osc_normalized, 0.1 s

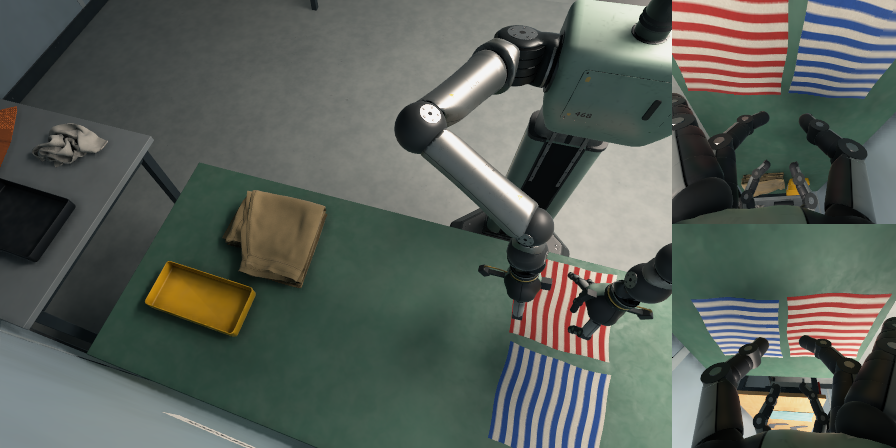R 527 -72 214, 9 20 -98, -100 0 -9, 35, tips 0 -27 145, 23 103 129, 0 25 146, -23 102 129. L 526 55 212, 8 -20 -98, 100 0 8, 34, tips 0 27 145, 23 -103 129, 0 -25 146, -23 -102 129. Base. Camera 951 -284 1280, -41 -24 -88, -33 94 -10

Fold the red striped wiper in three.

[0.000, 0.000, 0.000, 0.000, 0.000, 0.000, 0.45, 0.000, 0.000, 0.000, 0.000, 0.000, 0.000, 0.000, 0.000, 0.000, 0.000, 0.000, 0.000, 0.000, 0.000, 0.000, 0.000, 0.000, 0.000, 0.47, 0.000, 0.000, 0.000, 0.000, 0.000, 0.000, 0.000, 0.000, 0.000, 0.000, 0.000, 0.000, 0.001, 0.102, -0.003]
